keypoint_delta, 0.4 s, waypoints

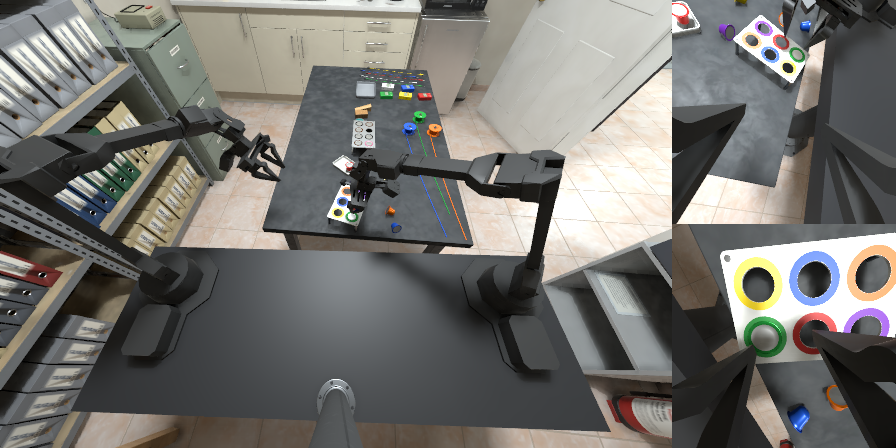R 64 606 459, -10 99 2, 17 0 98, 50. L -173 485 493, 65 75 -15, -3 -17 -98, 66. Camera 692, 0 84 54, 100 0 0

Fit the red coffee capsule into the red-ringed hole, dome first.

R526490589451494524479490526 L500500500
